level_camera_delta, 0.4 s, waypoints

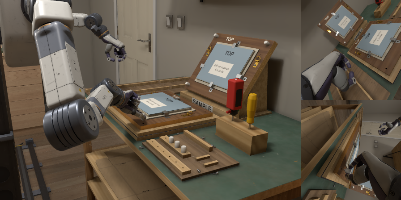R -34 411 1107, 77 60 22, -28 1 96, 6, tips 16 32 125, 16 60 126, 6 44 67, -10 41 59, -22 40 54. L -165 290 1519, 0 100 0, -100 0 -1, 5, tips 18 -33 106, 18 -61 108, 6 -43 74, -10 -40 66, -21 -39 60. Base. Camera 493, 0 30 95, 100 0 0

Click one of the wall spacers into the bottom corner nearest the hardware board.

R502510500499501503494t501506498i501495499m500500501r500499500l500500500 L500500500500500500501t500500500i500501499m500500500r500501500l500500500 B500501500
